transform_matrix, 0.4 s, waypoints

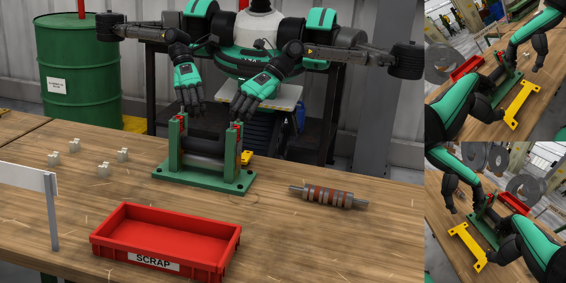R 426 -58 147, -2 26 -97, 90 42 9, 45, tips 15 17 124, 21 77 125, 4 77 126, -12 78 122, -28 80 109. L 424 64 149, -4 -26 -97, -90 43 -7, 46, tips 15 -17 124, 21 -77 125, 4 -77 126, -12 -78 122, -27 -80 109. Base. Camera 1677 408 637, -87 -30 -40, -34 94 3
right matrix: -0.429 0.903 -0.025 0.426 0.870 0.420 0.260 -0.058 0.245 0.090 -0.965 0.147; gripper: 0.045; thumb: 0.015 0.017 0.124; index: 0.021 0.077 0.125; middle: 0.004 0.077 0.126; ring: -0.012 0.078 0.122; little: -0.028 0.080 0.109
left matrix: -0.437 -0.898 -0.043 0.424 -0.864 0.433 -0.257 0.064 0.250 -0.075 -0.965 0.149; gripper: 0.046; thumb: 0.015 -0.017 0.124; index: 0.021 -0.077 0.125; middle: 0.004 -0.077 0.126; ring: -0.012 -0.078 0.122; little: -0.027 -0.080 0.109
base: 0.000 0.000 0.000

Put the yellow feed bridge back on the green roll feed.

right matrix: -0.288 0.958 -0.005 0.419 0.916 0.277 0.290 -0.035 0.280 0.079 -0.957 0.069; gripper: 0.046
left matrix: -0.297 -0.955 -0.021 0.418 -0.913 0.290 -0.287 0.039 0.280 -0.066 -0.958 0.071; thumb: 0.015 -0.016 0.124; middle: 0.004 -0.078 0.126; little: -0.027 -0.079 0.109
